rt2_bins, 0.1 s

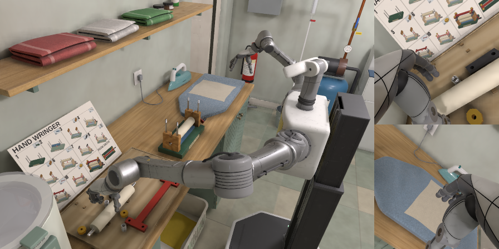R 412 -533 1106, 0 0 -100, 100 0 0, 104, tips 9 -10 133, 25 112 135, 7 113 135, -11 113 131. L 666 557 947, 0 0 -100, -100 8 0, 81, tips 11 -2 134, 25 -99 135, 7 -100 135, -11 -44 71. Base. Camera 164 1111 1747, 28 -79 -54, -93 -35 3

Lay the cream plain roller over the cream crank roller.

0 128 128 128 128 128 128 0 128 128 128 128 128 128 128 128 128 128 128 128 128 128 124 128 128 128 100 128 125 128 128 132 128 128 131 128 128 128 128 128 128 128
